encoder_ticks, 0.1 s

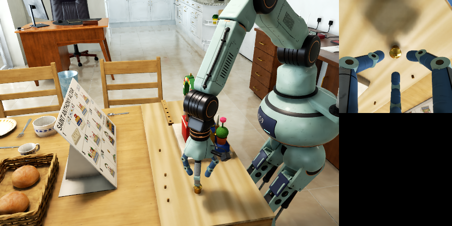R joints -31 43 96 -6 35 26, 438 277 79, 0 0 -100, 99 16 0, 45, tips 0 -31 147, 26 15 146, -26 15 146. Torso joints 284. Base. Camera 636 922 663, -15 -87 -47, -98 18 -2
1698,2543,3136,1977,2443,2349,45,0,-31,147,26,15,146,-26,15,146,284,0,0,2048

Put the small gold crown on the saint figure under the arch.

1701,2575,3130,1973,2416,2351,38,0,-29,147,24,14,146,-25,14,146,284,0,0,2048
